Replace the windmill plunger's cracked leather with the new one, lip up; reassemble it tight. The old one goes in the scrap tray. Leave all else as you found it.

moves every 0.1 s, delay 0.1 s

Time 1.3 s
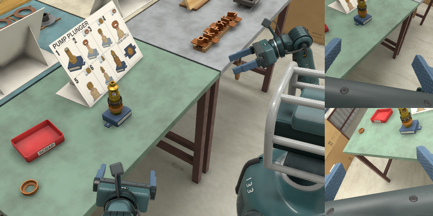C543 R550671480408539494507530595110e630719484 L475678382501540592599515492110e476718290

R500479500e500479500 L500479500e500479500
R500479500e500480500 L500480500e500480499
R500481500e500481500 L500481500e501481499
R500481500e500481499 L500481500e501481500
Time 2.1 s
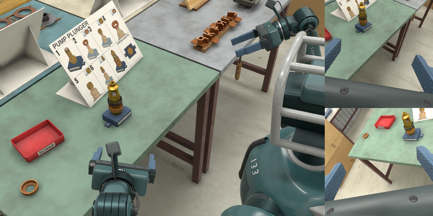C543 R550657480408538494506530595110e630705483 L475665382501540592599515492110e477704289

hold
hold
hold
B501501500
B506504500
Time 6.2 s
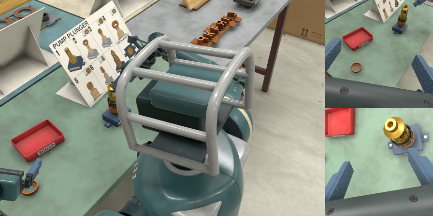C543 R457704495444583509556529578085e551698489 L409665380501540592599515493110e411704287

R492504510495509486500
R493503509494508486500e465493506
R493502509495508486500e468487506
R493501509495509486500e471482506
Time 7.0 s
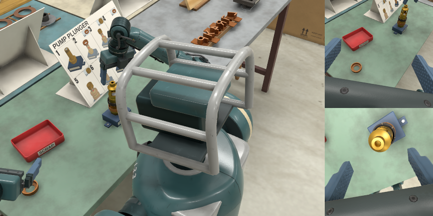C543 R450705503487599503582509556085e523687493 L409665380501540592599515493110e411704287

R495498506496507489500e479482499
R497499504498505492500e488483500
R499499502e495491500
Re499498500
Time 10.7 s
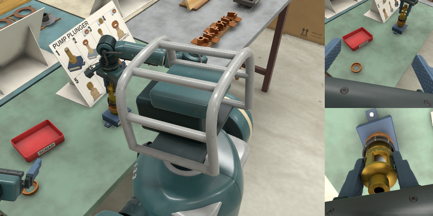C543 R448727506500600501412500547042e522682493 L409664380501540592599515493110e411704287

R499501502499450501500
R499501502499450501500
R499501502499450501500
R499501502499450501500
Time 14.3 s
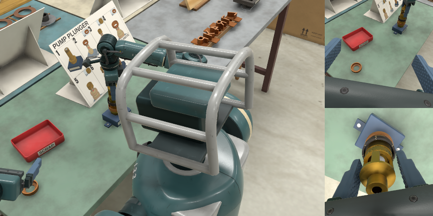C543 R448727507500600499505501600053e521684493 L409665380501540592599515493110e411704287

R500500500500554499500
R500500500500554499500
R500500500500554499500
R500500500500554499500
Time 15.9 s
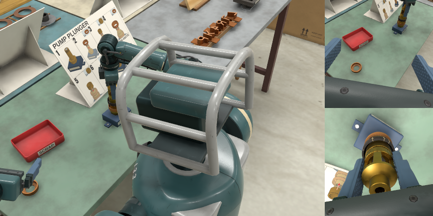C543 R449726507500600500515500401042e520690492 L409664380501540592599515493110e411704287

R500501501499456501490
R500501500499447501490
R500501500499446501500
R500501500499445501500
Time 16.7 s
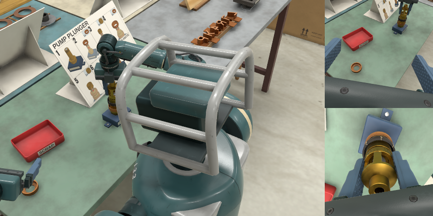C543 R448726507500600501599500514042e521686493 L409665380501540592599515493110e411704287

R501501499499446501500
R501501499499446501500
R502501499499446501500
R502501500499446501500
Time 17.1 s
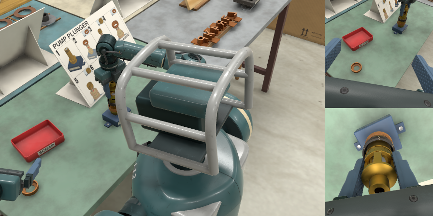C543 R448726507501600501556499583042e521685493 L409665380501540592599515493110e411704287

R502501500498446502500
R502501500498446502500
R502501500498446502500
R502501500498446501500
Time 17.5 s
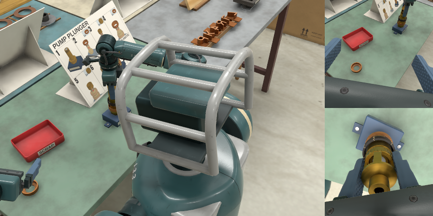C543 R448726507500600501477499597042e521684493 L409665380501540592599515493110e411704287

R502501501498446501500
R502501501498446501500
R502501501498446501500
R502501502499446501500
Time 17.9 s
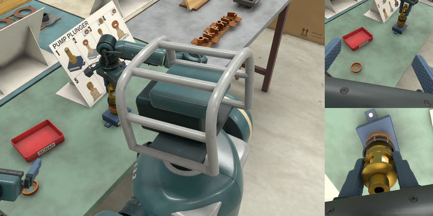C543 R448726506500600501413500550042e522683493 L409665380501540592599515493110e411704287

R502501502499445500500
R501501502499446501500
R501501502499446501500
R501501502499446501500
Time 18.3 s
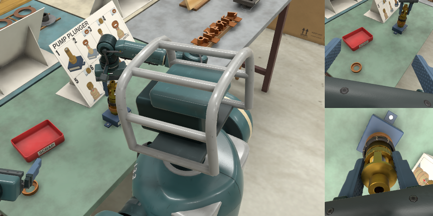C543 R449726506500600500405500470042e522682493 L409665380501540592599515493110e411704287

R500501502499445501500
R500501502499446502500
R500501502499449502500
R500501501499469502500
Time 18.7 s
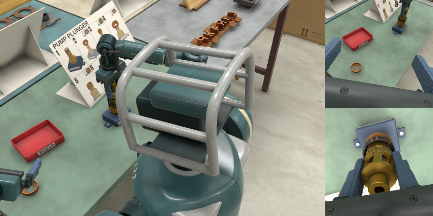C543 R449726507501600501456501410041e522681494 L409665380501540592599515493110e411704287

R499501501499489502500
hold
hold
R499501501499524501512
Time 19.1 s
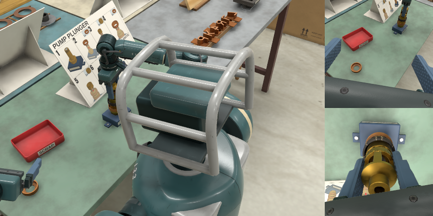C543 R449726507501600501466501406041e522681494 L409664380501540592599515493110e411704287

R499501501499547501500
R500501500499554501500
R500500500500554500500
R500499500500554499500
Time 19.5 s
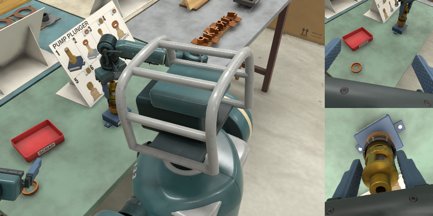C543 R449726507500600500410500456053e522682493 L409664380501540592599515492110e411704287

R500500500500554499500
R500500500500554500500
R500500500500554500500
R500500500500554499500
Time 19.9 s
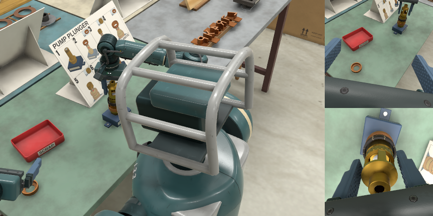C543 R449726507500600500407500536053e522683493 L409664380501540592599515493110e411704287

R500500500500554499500
R500500500500554499500
R500500500500555499500
R500500500500555499500
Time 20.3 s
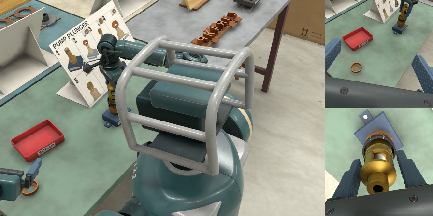C543 R449726507500600500464500593053e521684493 L409664380501540592599515493110e411704287

R500500500500554499500
R500500500500554499500
R500500500500554499500
R500500500500554499500
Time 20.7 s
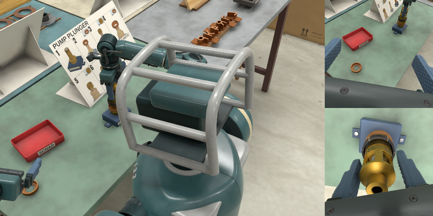C543 R449726507500600500544500590053e521685493 L409665380501540592599515493110e411704287

R500500500500554499500
R500500500500554499500
R500500500500554499500
R500500500500554499500e500500500
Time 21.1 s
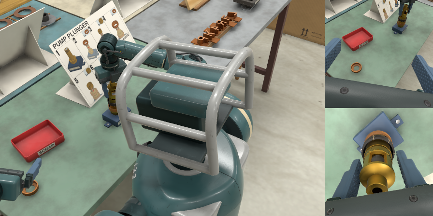C543 R449726507500600499596500528053e521687493 L409665380501540592599515493110e411704287

R500500500500554499500
R500499500500555499500
R500500500500554499500
R500500500500554499500
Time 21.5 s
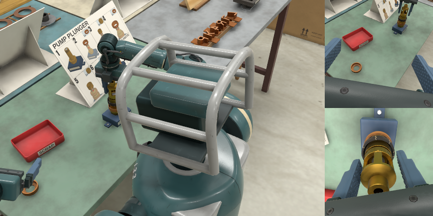C543 R449726507500600500586500449053e521687492 L409665380501540592599515493110e411704287

R500500500500554499500
R500500500500555499500
R500500500500551499460
R500501500500531499460
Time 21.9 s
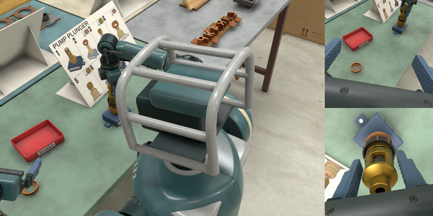C543 R449726507500600500522500403053e520689492 L409665380501540592599515492110e411704287

R500501500500507500460
R500501500500478500460
R500501501500456500490
R500501501499447500490
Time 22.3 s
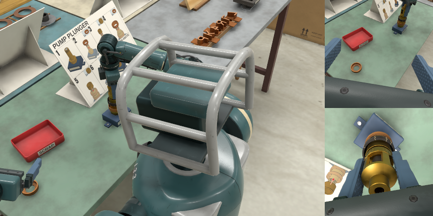C543 R449726507500600501546501411042e520689492 L409664380501540592599515493110e411704287

R500501500499446501490
R500501500499446501500
R500501500499445501500
R501501500499446501500
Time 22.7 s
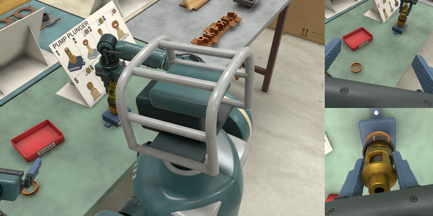C543 R448726507500600501596500473041e521687492 L409665380501540592599515493110e411704287

R501501500499446501500
R501501500499445501500
R501501500499446501500
R501501500499446501500
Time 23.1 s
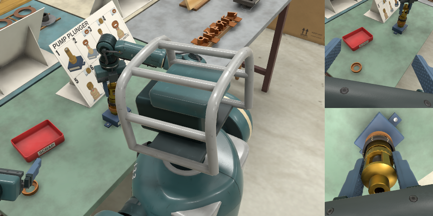C543 R448726507501600501585499553041e521685493 L409665380501540592599515493110e411704287

R502501500499446501500
R502501500499446501500
R502501500498446501500
R502501500498446501500
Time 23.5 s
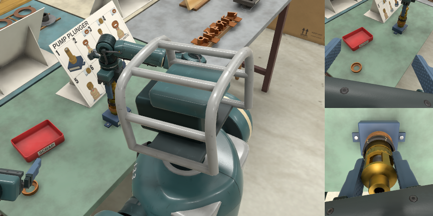C543 R448726507501600501518499598041e521684493 L409665380501540592599515493110e411704287

R502501500498446501500
R502501500498446501500
R502501501498446501500
R502501501498446501500
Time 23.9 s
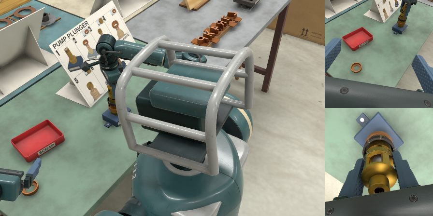C543 R448726507501600502440499580041e521683493 L409665380501540592599515493110e411704287

R502501501498446501500
R502501501498446501500
R502501501498446501500
R501501502498446501500
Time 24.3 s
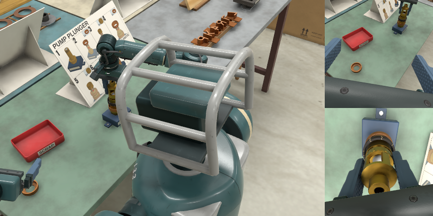C543 R448726506500600501400500510041e522682493 L409665380501540592599515493110e411704287

R501501502498446501500
R501501502499446501500
R501501502499446501500
R500501502499446501500
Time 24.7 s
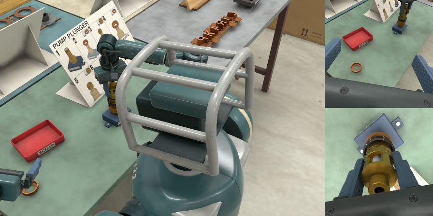C543 R449726507500600501425501434041e522681494 L409665380501540592599515493110e411704287

R500501501499449501500
R500501501499469501500
R500501501498489501500
hold
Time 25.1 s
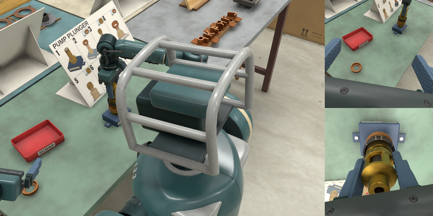C543 R449726507501600501465501406041e522681494 L409665380501540592599515493110e411704287

hold
R500501501500500500500
hold
hold
hold
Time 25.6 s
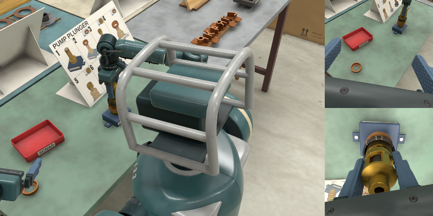C543 R449726507501600501466501406041e522681494 L409664380501540592599515493110e411704287

R500501501499524500512
R499501501499547500500
R499500500499555500500
R500499499500555500500
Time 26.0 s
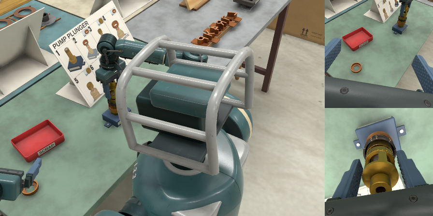C543 R449726507500600500421500438053e522681494 L409665380501540592599515492110e411704287

R500500500500554499500
R500500500500554499500
R499500500500554499500
R500500500500554499500
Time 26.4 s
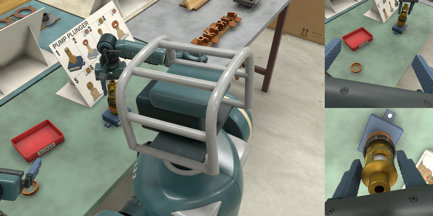C543 R448726507500600500401500516053e521682493 L409664380501540592599515493110e411704287

R500500500500554499500
R500500500500553500500
R500500500500554500500
R500500501500555499500
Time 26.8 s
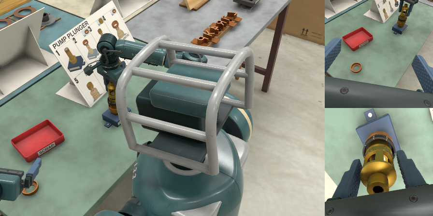C543 R449726507500600500445500583053e522684493 L409664380501540592599515493110e411704287

R500500500500554499500
R500500500500554499500
R500500500500554499500
R500500500500554499500
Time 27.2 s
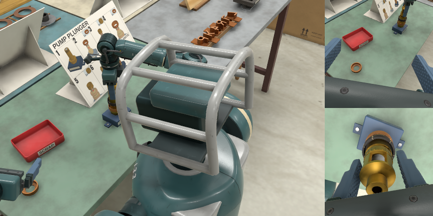C543 R448726507500600500524500597053e521685493 L409664380501540592599515493110e411704287

R500500500500554499500
R500500500500554499500
R500500500500554499500
R500500500500554499500
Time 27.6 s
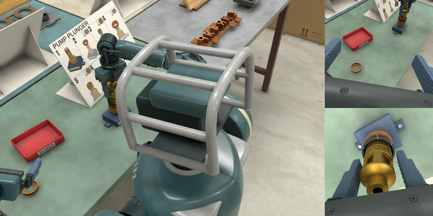C543 R448726507500600500588500548053e521686493 L409665380501540592599515493110e411704287

R500500500500554499500
R500500500500554499500
R500499500500555499500
R500500500500554499500
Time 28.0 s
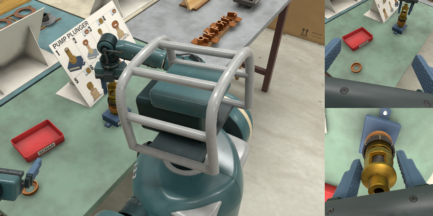C543 R448726507500600500594500467053e520688492 L409665380501540592599515493110e411704287

R500500500500554499500
R500500500500554499500
R500500500500554499500
R500500500500551499460
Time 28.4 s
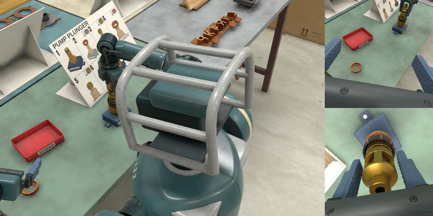C543 R448726507500600500540500408053e520689492 L409665380501540592599515493110e411704287

R500501500500531499460
R500501500500507500460
R500501502500479501460
R500501501499457501490
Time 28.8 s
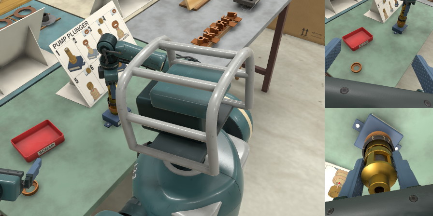C543 R448726507500600500527500404042e520690492 L409664380501540592599515493110e411704287

R500501501499447501490
R500501501499445501490
R500501501499445501500
R500501501499445501500
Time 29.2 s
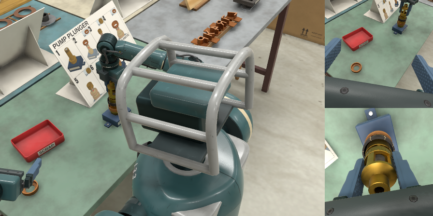C543 R448726507500600500589500454042e520688492 L409665380501540592599515493110e411704287

R500501501500445501500
R500501501500445501500
R500501501500446501500
R500501501500446501500
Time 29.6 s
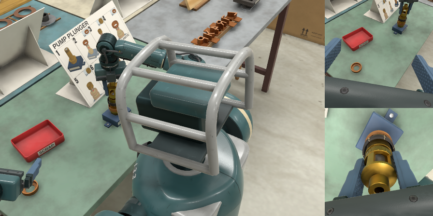C543 R448726507501600500594499534041e520686492 L409665380501540592599515493110e411704287

R500501501499446502500
R501501501499446502500
R501501501499445502500
R501501501499446502500
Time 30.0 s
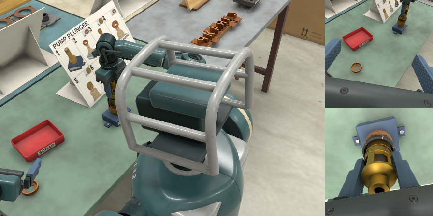C543 R448725507501600501538499592041e520685493 L409665380501540592599515493110e411704287

R501501501499446502500
R501501501498445502500
R501501501498445501500
R501501501498446501500
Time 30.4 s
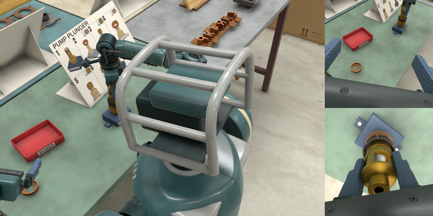C543 R448725507500600501458499591042e521684493 L409665380501540592599515493110e411704287

R501501501498446501500
R501501501499445501500
R501501502499445501500
R501501502499446501500
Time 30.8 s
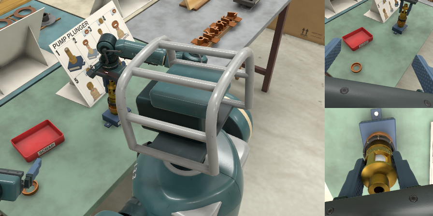C543 R448725506500600500405500530042e522683493 L409664380501540592599515493110e411704287

R501501502500446501500
R500501502500446501500
R500501502500446501500
R500501502500446502500
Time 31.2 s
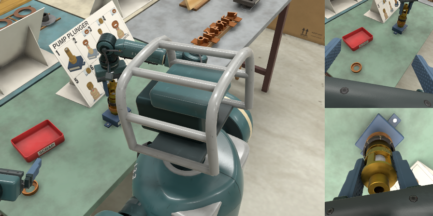C543 R449725506501600500413501450041e521682493 L409664380501540592599515493110e411704287

R500501502500446502500
R499501502499449502500
R499501501499468502500
R499501501
